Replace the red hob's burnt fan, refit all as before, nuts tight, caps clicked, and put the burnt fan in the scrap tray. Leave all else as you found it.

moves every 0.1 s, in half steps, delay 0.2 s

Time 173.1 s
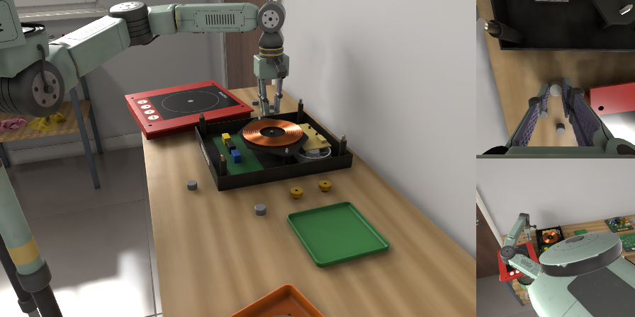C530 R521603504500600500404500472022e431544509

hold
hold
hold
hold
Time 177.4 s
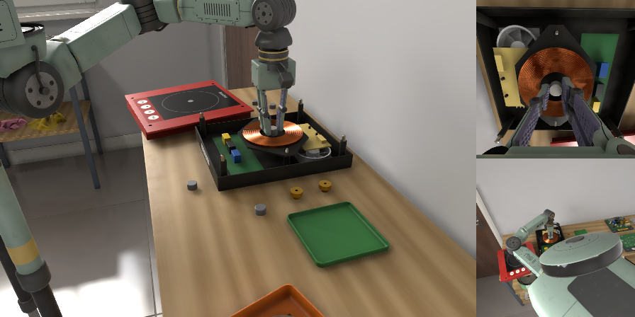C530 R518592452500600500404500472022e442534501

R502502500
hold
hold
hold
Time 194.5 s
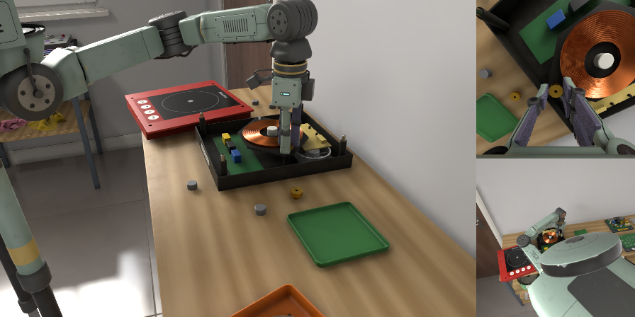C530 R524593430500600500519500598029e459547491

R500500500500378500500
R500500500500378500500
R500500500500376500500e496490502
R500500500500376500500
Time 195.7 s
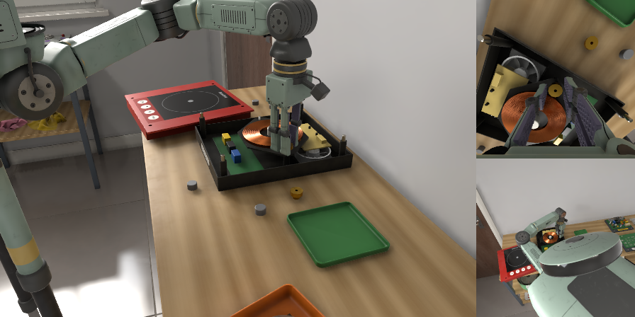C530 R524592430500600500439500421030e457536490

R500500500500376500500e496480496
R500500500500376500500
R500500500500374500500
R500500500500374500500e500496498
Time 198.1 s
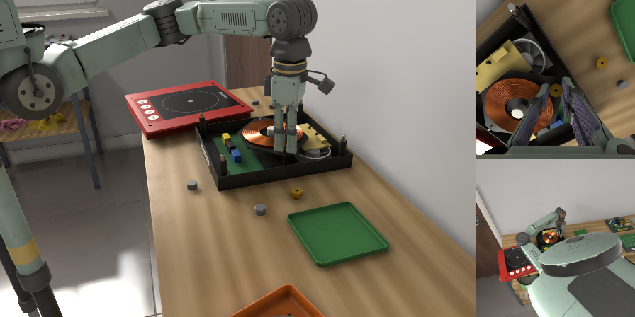C530 R524592430500600500457500410022e458541491

R498502500500624500500
R498502500500622500500
R498502500500624500500
R498502500500624500500
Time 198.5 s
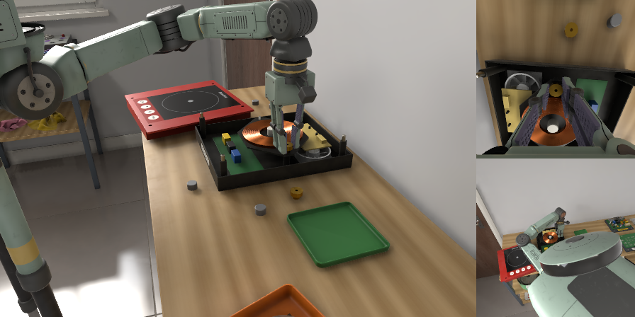C530 R525592430500600500403500477022e459545491

R498502500500626500500e498492500
R498502500500622500500
R498502500500626500500
R498502500500626500500
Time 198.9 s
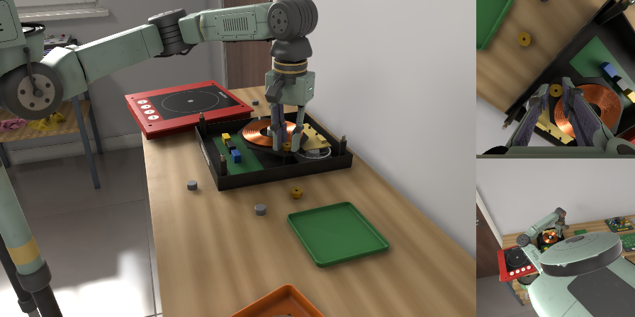C530 R525592430500600500421500561022e459546491

R498502502500626500500
R498502502500624500500
R500502502500614500500
R500502502500574500500
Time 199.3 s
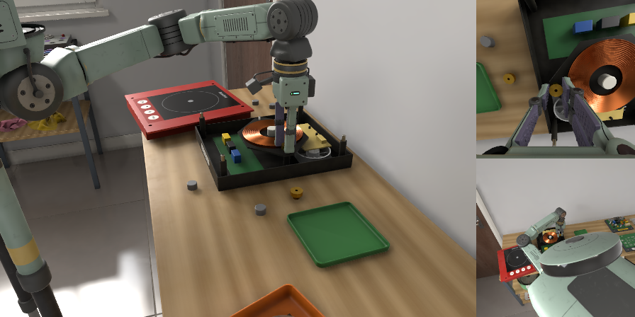C530 R524592430500600500499500600022e459547491

R500502502500530500500
hold
hold
R500502502500450500510
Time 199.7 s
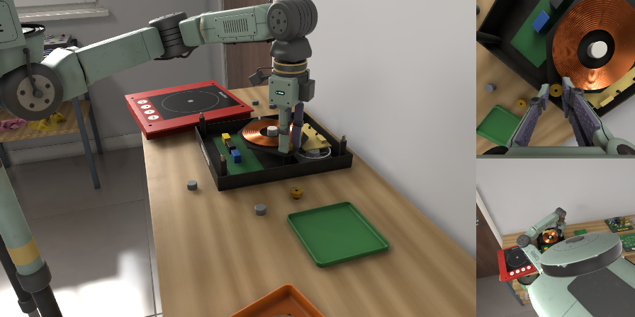C530 R524592430500600500551500586022e460548491

R500502502500400500508
R500502502500378500500
R500500500500376500500
R500498500500374500500
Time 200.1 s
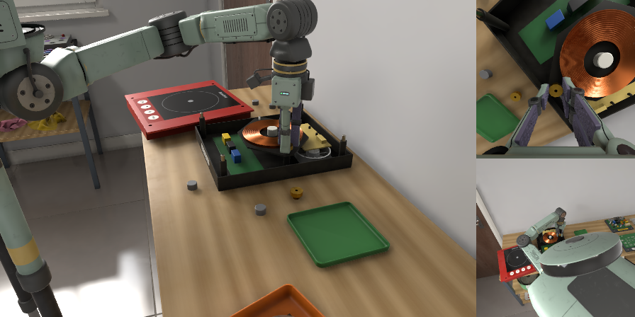C530 R524592430500600500520500598026e459547491

R500498500500374500500
R500500500500374500500
R500500500500378500500
R500500500500376500500
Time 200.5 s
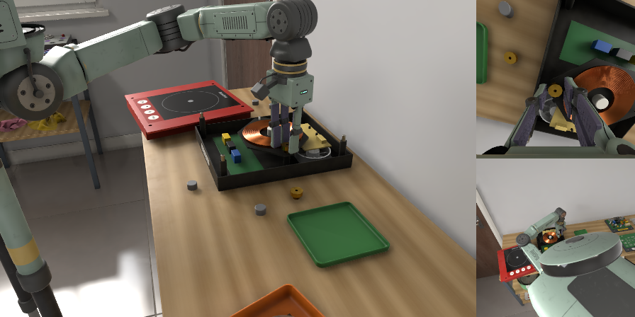C530 R524592430500600500436500577030e459544491

R500498500500376500500e498490500
R500498500500376500500
R500500500500378500500
R500500500500378500500
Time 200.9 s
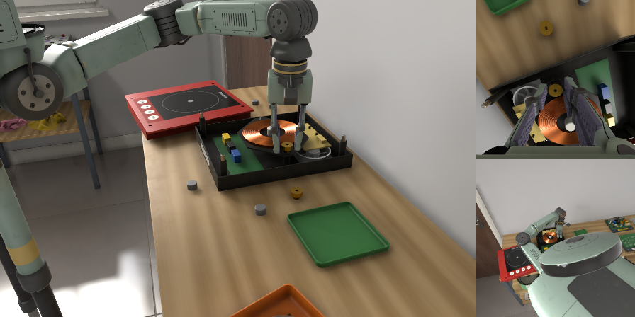C530 R524592430500600500400500498030e458540491

R500500500500374500500
R500500500500376500500
R500500500500376500500
R500500500500376500500
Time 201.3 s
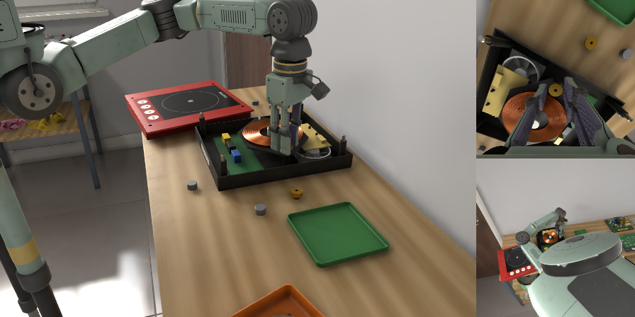C530 R524592430500600500438500421030e457536490

R500500500500376500500
R500498500500376500500
R500498500500376500500e496480494
R500500500500378500500e500500500
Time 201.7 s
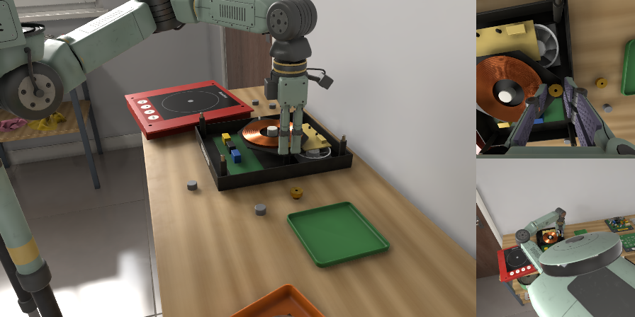C530 R524592430500600500523500403030e456531489

R500500500500378500500
R500500500500374500500e502504500
R500500500500374500500e502506500
R500502500498378502500
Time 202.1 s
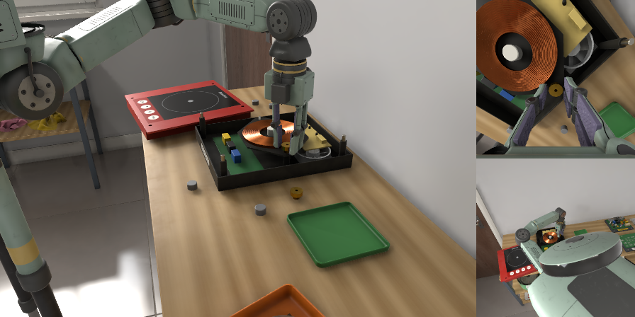C530 R524592430500600500590500456030e455528489

R500500500500394500485
R500498500500476500500
R500498498500566500500
R500502500500614500500
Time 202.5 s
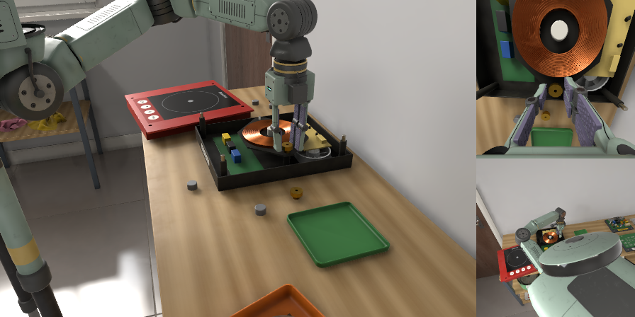C530 R524592430500600500592500540030e455526488

R500502500500624500500
R500502500500626500500e508536508
R500502500500626500500
R500502500500626500490
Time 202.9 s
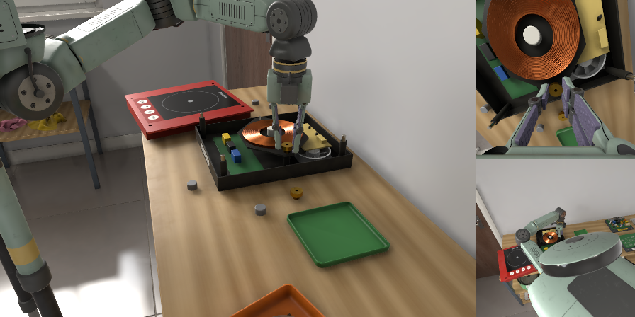C530 R524592430500600500597500478023e456530489

R500502500500624500500
R500502500500622500500
R500502500498626500500
R500502500498624500500
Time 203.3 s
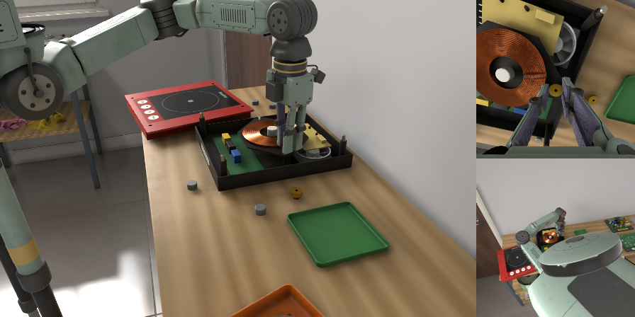C530 R524592430500600500544500410022e457536490

R498502500500626500500
R498502500500626500500
R498502500500624500500
R498502500500624500500e504526502
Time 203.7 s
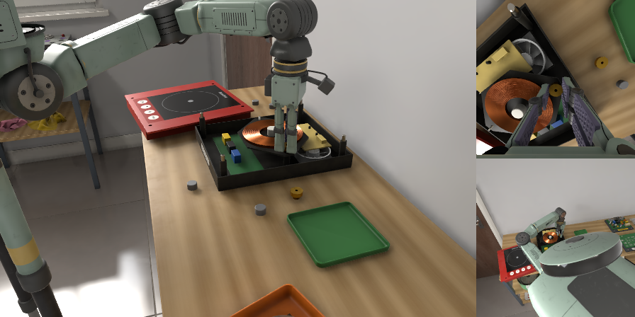C530 R524592430500600500457500410022e458540491

R498502500500624500500
R498502500500622500500
R498502500500626500500
R498502500500626500500
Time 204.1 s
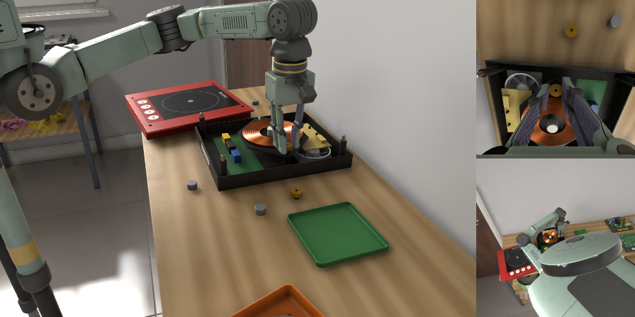C530 R524592430500600500403500476022e459545491

R498502500500624500500e496488502
R498502500500626500500
R498502502500626500500
R500502502500624500500
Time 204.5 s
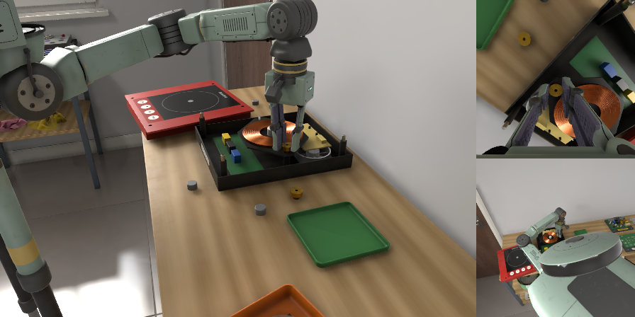C530 R524592430500600500421500561022e459546491

R500502500500626500500
R500502500500626500500
R500502500500616500500
R500502500500574500500
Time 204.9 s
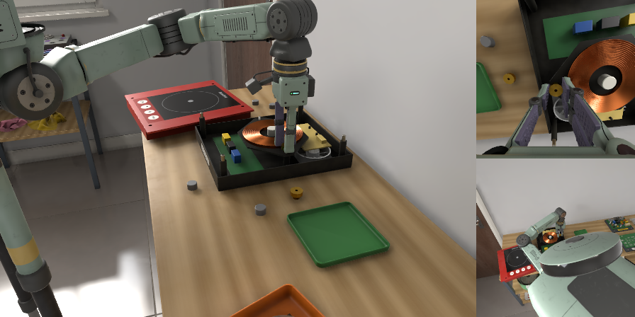C530 R524592430500600500498500600022e459547491

hold
R500502500500504500500
hold
R500502500500492500510
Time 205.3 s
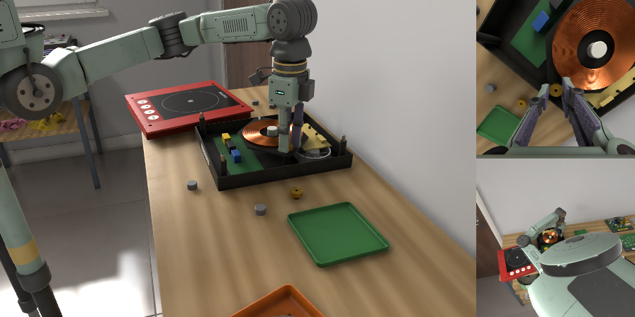C530 R524592430500600500551500586022e459548491

R500502500500450500508
R500500500500404500500
R500498500500380500500
R500500500500376500500
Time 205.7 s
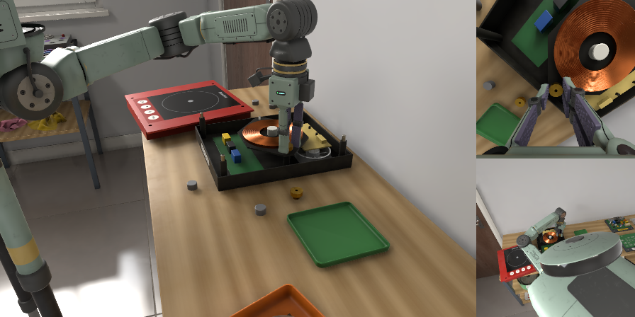C530 R524592430500600500540500592027e459548491

R500500502500374500500
R500500502500374500500
R502498500500374500500
R500500500500374500500e498490500
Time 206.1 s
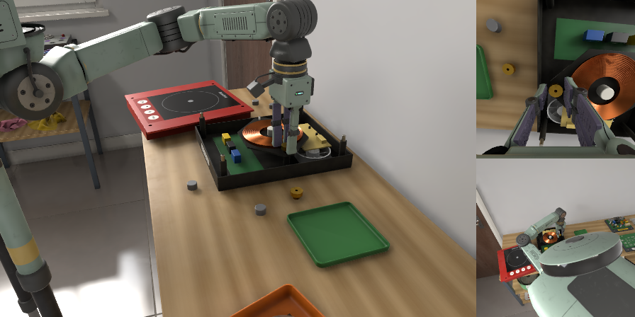C530 R524592430500600500456500590030e459545491

R500500500500376500500
R500500500500376500500
R500498500500374500500
R500500500500376500500
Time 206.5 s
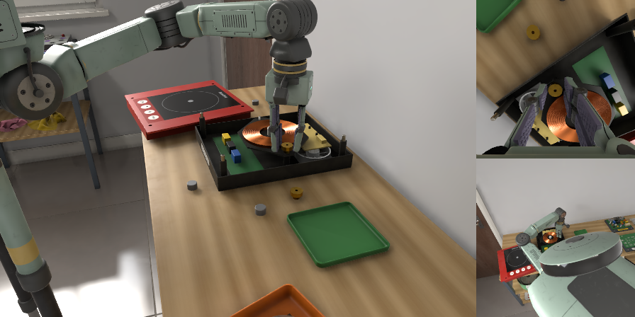C530 R524592430500600500402500522030e458542491

R500500500500374500500
R500500500500376500500
R500500500500378500500
R500498500500378500500
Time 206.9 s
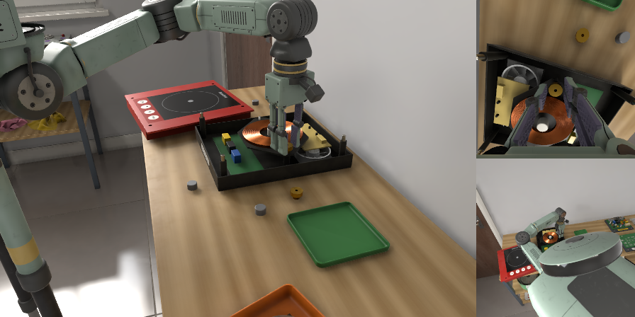C530 R524592430500600500423500436030e457537490

R500500500500378500500
R500500500500374500500
R500500500500376500500
R500498500500376500500e496484496
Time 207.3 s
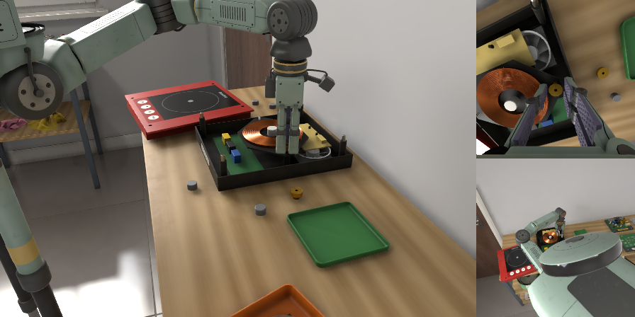C530 R524592430500600500501500400030e456532489

R500500500500376500500e500504502
R500500500500376500500
R500500500500378500500e500504502
R500498498500376500500e502506500
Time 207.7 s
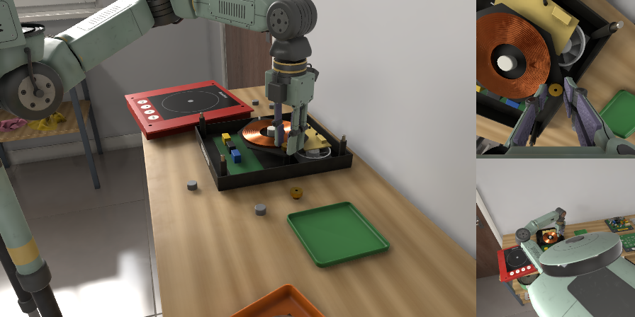C530 R524592430500600500579500438030e455528489

R500500500500374500500
R500500500500392500485
R498500500500476500500
R500500500500564500500
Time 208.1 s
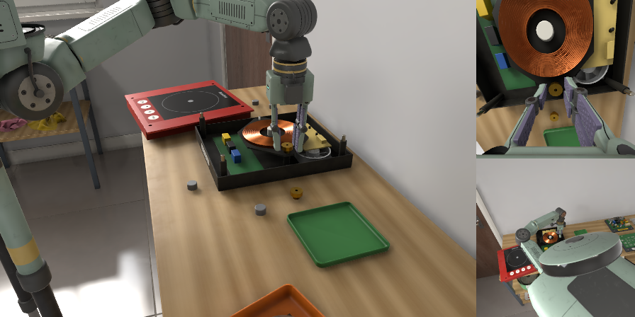C530 R524592430500600500598500522030e455528488

R500502500500612500500
R500500500500624500500
R500502500500626500500
R500502500500620500500e508534506
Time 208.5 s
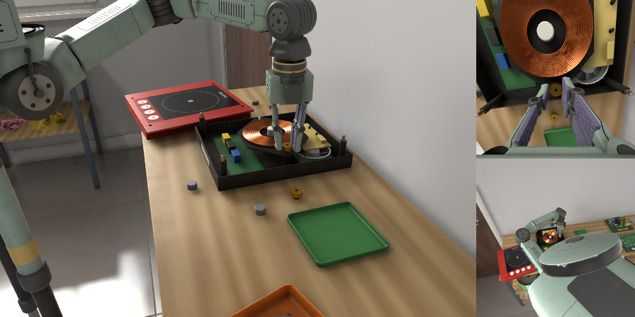C530 R524592430500600500600500500023e455529489

R500500500500590500490
R500500500500560500500
R500500498500544500500
R500500498500542500500
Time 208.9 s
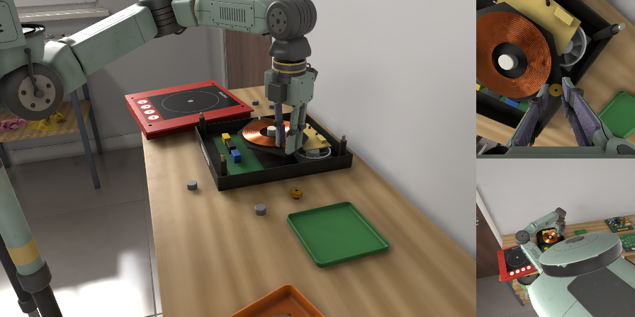C530 R524592430500600500569500427022e456535490

R500500498500542500500
R500502500500546500500
R500502498500574500500
R500502498500604500500
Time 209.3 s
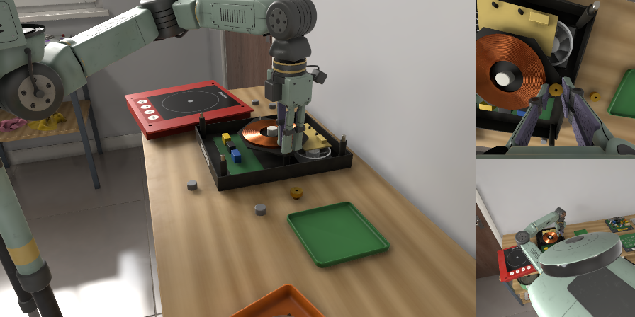C530 R524592430500600500543500410022e457536490

R500502498500618500500
R500502498500622500500
R500502498500624500500
R498502498500624500500
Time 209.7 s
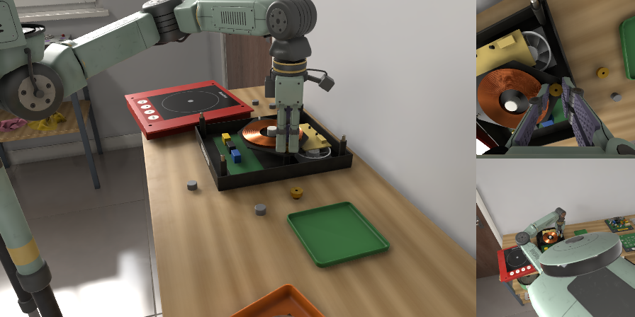C530 R524592430500600500478500402022e457539491

R498502498500626500500e506524500
R500500500500494500500
hold
hold
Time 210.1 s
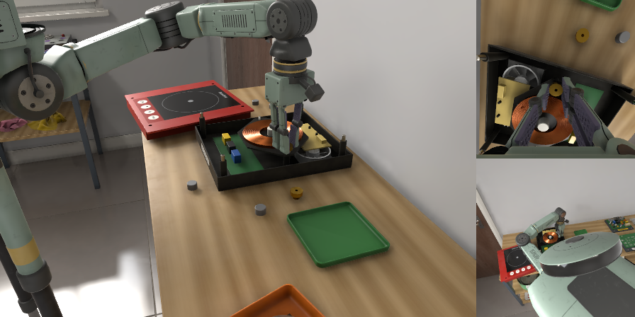C530 R525592430500600500410500456022e458543491

hold
hold
R500500500500526500500
R500500500500550500500
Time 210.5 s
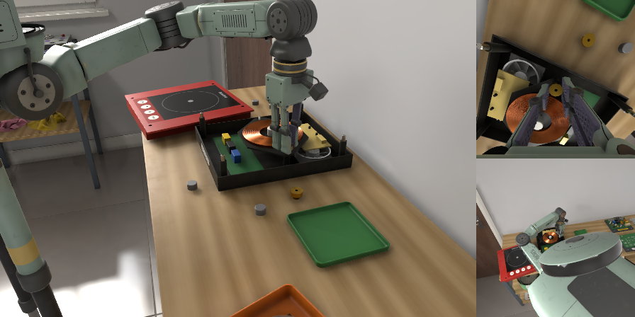C530 R525592430500600500424500435022e458543491

R500500500500562500500
R500500500500560500500
R500500500500540500500
hold
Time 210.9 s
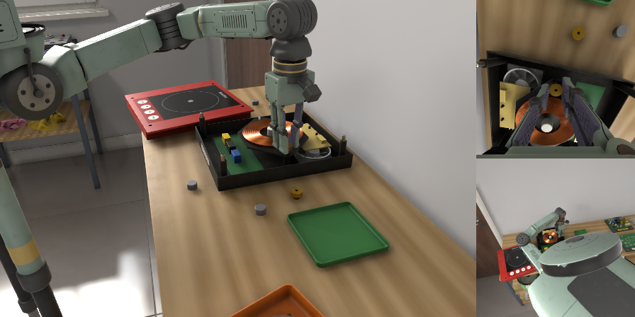C530 R525592430500600500409500459022e458544491

hold
hold
R500500502500516500500
R500500502500530500500
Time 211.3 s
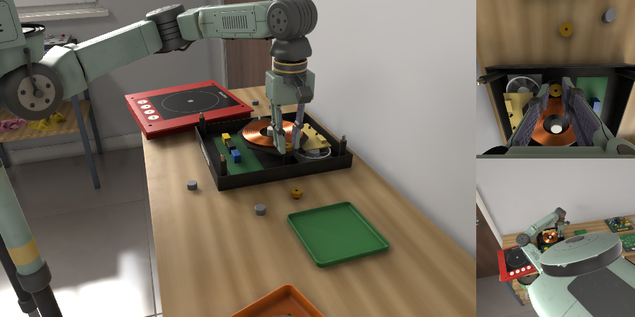C530 R525592430500600500403500475022e459544491

R500500502502524500500
hold
hold
R500500502500502500510
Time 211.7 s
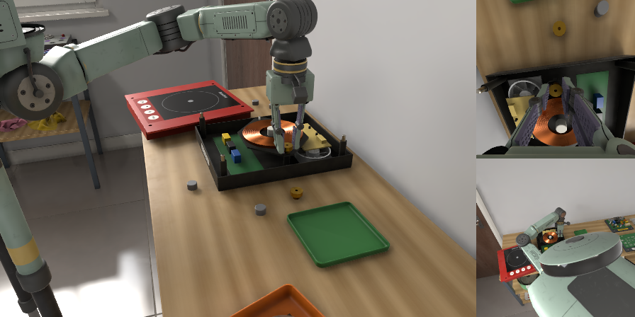C530 R524592430500600500401500487022e459545491

R500500502500502500509
hold
hold
R500496500500496500504
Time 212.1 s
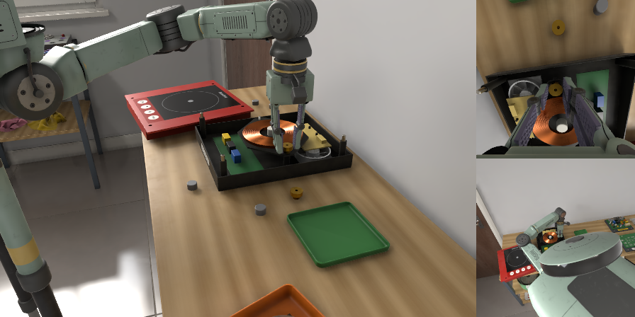C530 R524592430500600500401500488029e459545491

R500482500500476500500
R500466494500448500500
R503468466500422500500
R504482436500406500500
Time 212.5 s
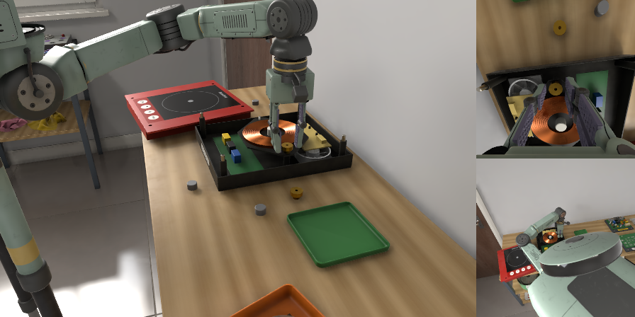C530 R524591430500600500402500482035e459544491

R504504418500398500500
R504524416500396500500
R504544426500396500500
R504556438500398500500
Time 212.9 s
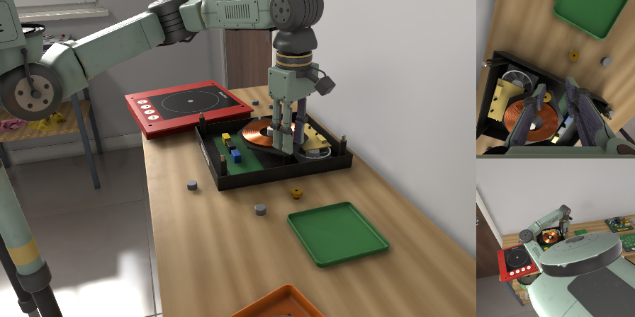C530 R525587419500600500432500427035e463538484

R503552456500412500500
R501538468498430500500
R500518486498460500500
hold
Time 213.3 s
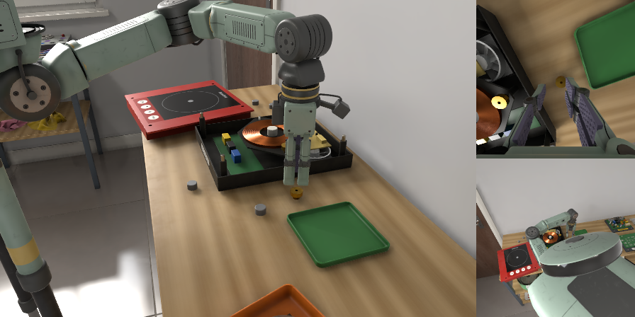C530 R526597406500600501496501400035e469537476

R500500500
R500500500
hold
hold
R502512500
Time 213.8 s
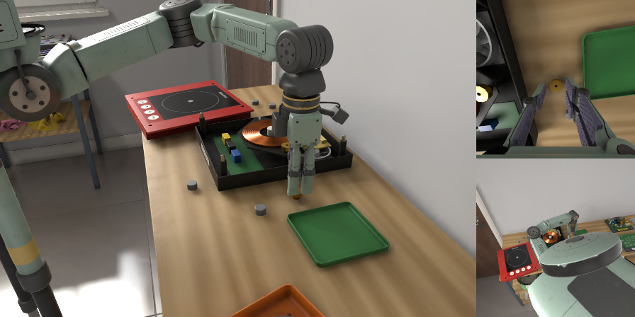C530 R526599404500600500514500401035e470538475

R502524498500500500497
R502526498
R500516500500500500481
R500506500
hold
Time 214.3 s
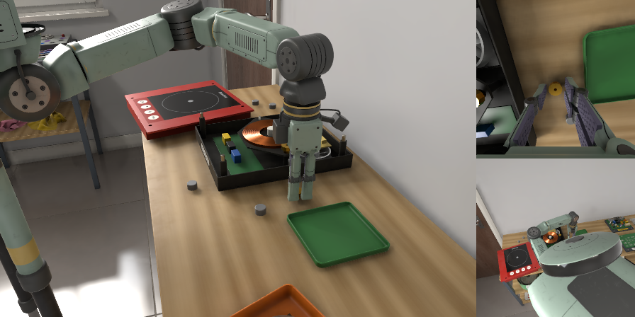C530 R526603404500600500514500401032e471540475

hold
hold
hold
R500500500500500498490
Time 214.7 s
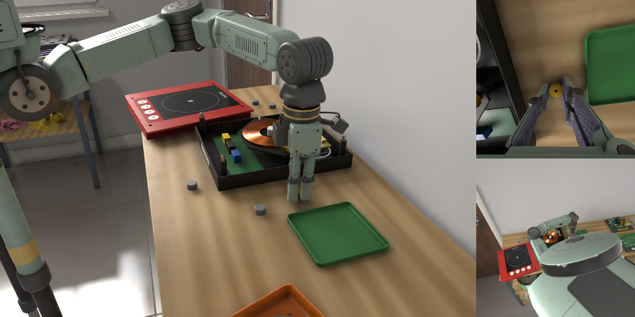C530 R526604404500600500514500401023e471540475

hold
hold
hold
R500496500500496502500
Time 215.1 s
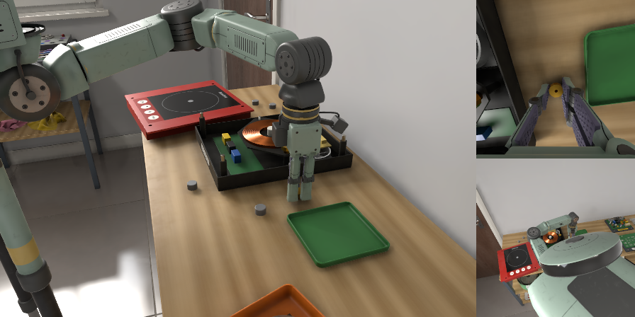C530 R526604404501600500514500401022e470540475

R500476504500478500500
R498452514500456500500
R491430540500434500500e473462523
R486424566500422502500
